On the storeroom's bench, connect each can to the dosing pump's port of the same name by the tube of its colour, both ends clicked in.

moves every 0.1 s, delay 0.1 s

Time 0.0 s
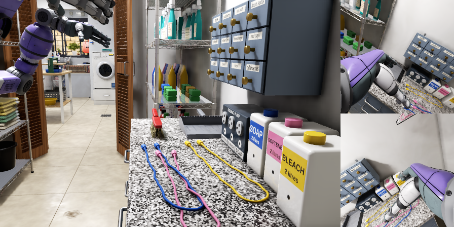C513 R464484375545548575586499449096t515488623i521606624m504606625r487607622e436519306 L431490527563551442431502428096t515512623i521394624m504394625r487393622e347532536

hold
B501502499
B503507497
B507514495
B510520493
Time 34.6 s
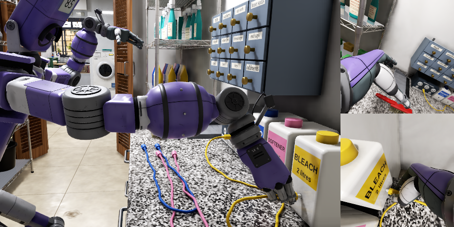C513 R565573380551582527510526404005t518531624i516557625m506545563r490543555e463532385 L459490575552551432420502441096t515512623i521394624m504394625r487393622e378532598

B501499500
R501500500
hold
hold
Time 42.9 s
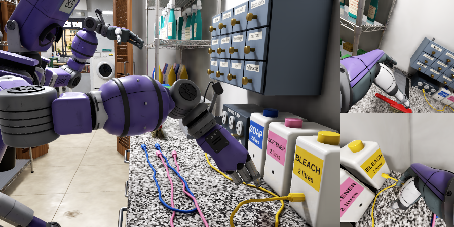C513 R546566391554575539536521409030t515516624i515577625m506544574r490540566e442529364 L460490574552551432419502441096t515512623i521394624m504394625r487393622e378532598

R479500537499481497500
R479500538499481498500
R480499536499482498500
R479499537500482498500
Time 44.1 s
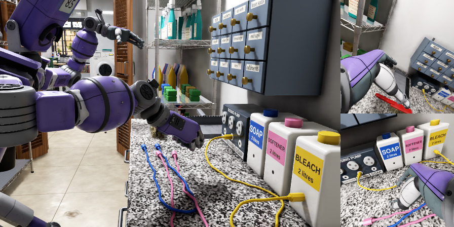C513 R517565441517574566594509467030t515516624i515577625m506544574r490540566e436528360 L460490574552551432419502441096t515512623i521394624m504394625r487393622e378532598

R478503541499481498500
R477504542499481497500
R476507543499481497500
R476508544499482497500
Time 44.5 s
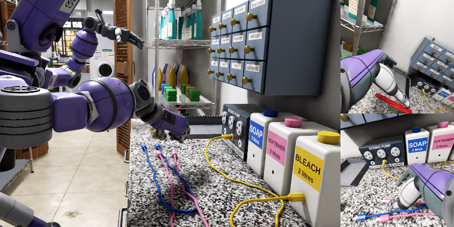C513 R505566461499575566600504497030t515516624i515577625m506544574r490540566e444531365 L460490574552551432420502441096t515512623i521394624m504394625r487393622e378532598

R477509541499484498500
R481508535499486498500
R487506524499490499500
R492503513499495499500
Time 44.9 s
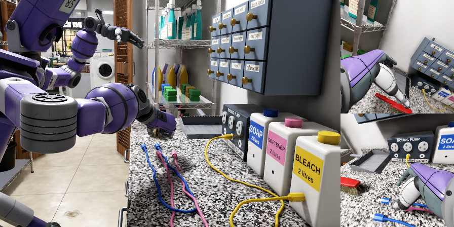C513 R496570478487576563598500520030t515516624i515577625m506544574r490540566e451535372 L460490574552551432420502441096t515512623i521394624m504394625r487393622e378532598

R496501506500498500500
R499501503500499500500
hold
R500500500
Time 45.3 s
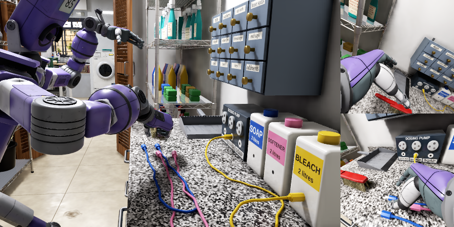C513 R494570480485577562597500523030t515516624i515577625m506544574r490540566e452535373 L460490574552551432420502441096t515512623i521394624m504394625r487393622e378532598

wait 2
R500503500t500502500i500497500
R500508501t500505500i500495500
R501516503501499500500i500495500
R501521505t500504500i500495500
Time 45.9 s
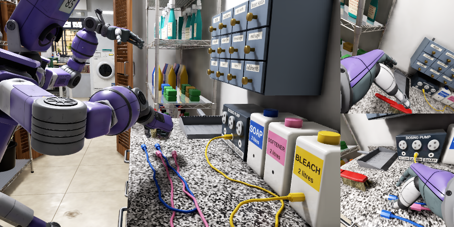C513 R494572480485577562597500523027t515518624i515574625m506544574r490540566e452536373 L460490574552551432420502441096t515512623i521394624m504394625r487393622e378532598

R501522506t500503500i500495500
R501519506t500503500i500495500e504506505
R501514505t500504500i500495500
R500509503i500495500
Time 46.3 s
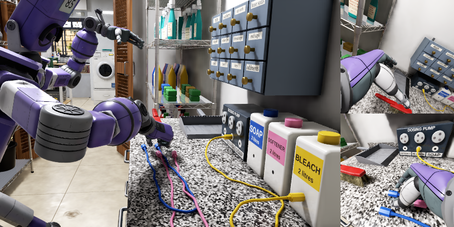C513 R495581483484576563597500524019t516522624i515568626m507544574r490540566e454540375 L460490574552551432420502441096t515512623i521394624m504394625r487393622e378532598

Rt499504500i500494500
R500501500t499504500i500494500
Rt500504500i501494500
Rt500504500i501494500
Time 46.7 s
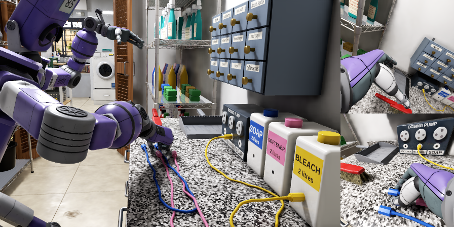C513 R495583484484576563597500524010t515527624i515561626m507544574r490540566e454541376 L460490574552551432420502441096t515512623i521394624m504394625r487393622e378532598

Rt500504500i501494500
R500498500t500504499i500495498
R501493500500501501500t501514496i502485494m500500498r500500498
R503483499501504502500t502524491i504477488m500500497r500500497
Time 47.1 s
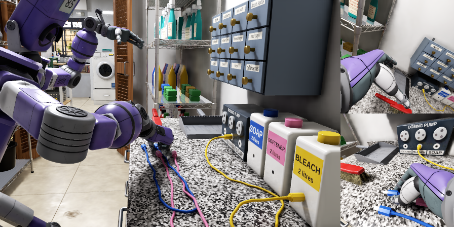C513 R495583483484576563597500524007t515528625i516558626m507544574r490540566e454540376 L460490574552551432419502441096t515512623i521394624m504394625r487393622e378532598

R504471498502507503500t502518494i503484493m500500497
R507467497502511503500t501512497i501489496m500500497r500500497
R512473494503514505500t502513496i501487495m500500497r500500497
R516481493504516506500t502512497i502488496m500500497
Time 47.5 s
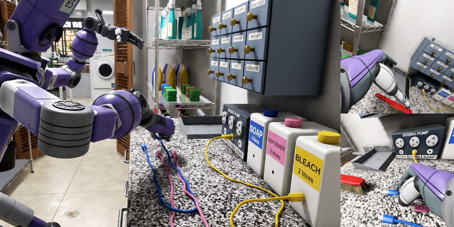C513 R498571482490574567599504511006t515530624i516557625m507544570r490540562e455537376 L460490574552551432419502441096t515512623i521394624m504394625r487393622e378532598

R518489492504517506500m500500497r500501497
R519495492504517506500m500500497
R519499492504517506500m500500497r500501497
R519500492503517505500m500500497
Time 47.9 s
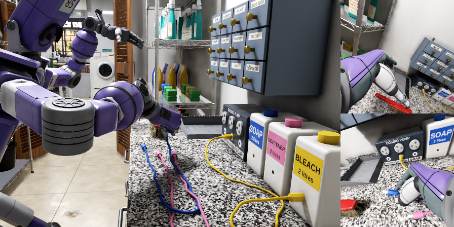C513 R505567480499569572599513489006t515529624i516557625m507544567r490541559e456537376 L460490574552551432420502441096t515512623i521394624m504394625r487393622e378532598

R518501492503517505500e505499505
R518501493504517506500m500501498r500501499
R519500492504518506500
R519501492504518506500
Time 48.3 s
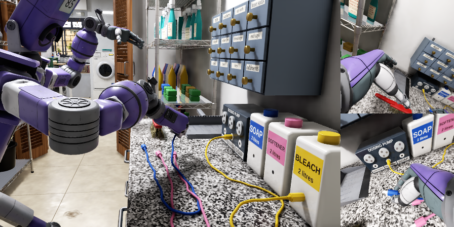C513 R514566476512566574591522466006t515529624i516557625m507544564r490542556e458537379 L460490574552551432420502441096t515512623i521394624m504394625r487393622e378532598

R519501493504517506500
R519501492503518506500
R519500493503517506500
R519500493504517506500
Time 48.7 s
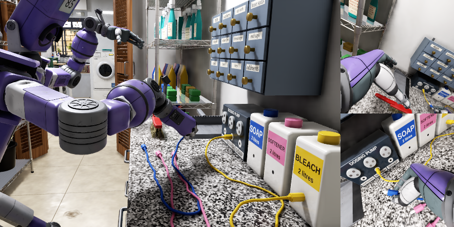C513 R524567472528563572574534442007t515529624i516557625m507545563r490543556e462538385 L460490574552551432420502441096t515512623i521394624m504394625r487393622e378532598

R519500493504517506500
R519500493503518506500
R519500493503518506500
R519500493504517505500
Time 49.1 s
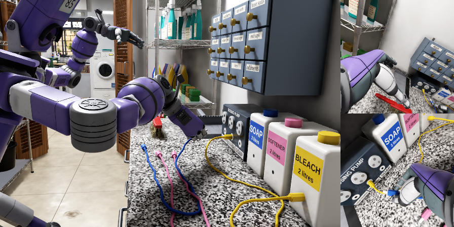C513 R531567469538562568556543429007t515529624i516557625m507545563r490543556e465539389 L460490574552551432420502441096t515512623i521394624m504394625r487393622e378532598

R519500493504517505500
R519502494504517506500
R520505495504517506500
R520508497503516505500
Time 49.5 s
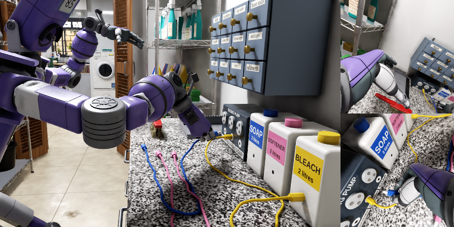C513 R540567466550562560532551421007t515529624i516557625m507545563r490543556e468539396 L460490574552551432420502441096t515512623i521394624m504394625r487393622e378532598

R519512498503515505500
R516513499502512504500
R510511500501508502500
R506506501501504501500
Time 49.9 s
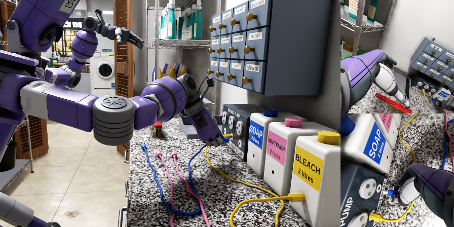C513 R549572465557564552511557418007t515530624i516557625m507545563r490543556e472541405 L460490574552551432420502441096t515512623i521394624m504394625r487393622e378532598

R503503500501502501500
R501501500
hold
hold
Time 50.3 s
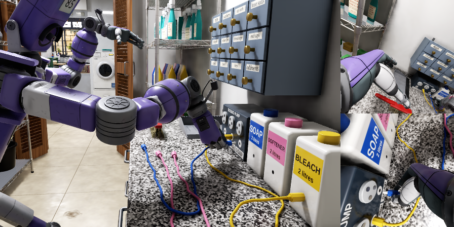C513 R550574465558564550507558419007t515530624i516557625m507545563r490543556e472541407 L460490574552551432420502441096t515512623i521394624m504394625r487393622e378532598

R504500500499502503500
R507500500499504506500
R508499501
R507500501
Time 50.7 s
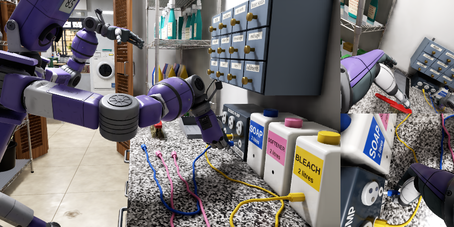C513 R552574465557567548501557418007t515530624i516557625m507545563r490543556e473540410 L460490574552551432420502441096t515512623i521394624m504394625r487393622e378532598

R506500500
R506499501500500500500
R506499502
R506500502
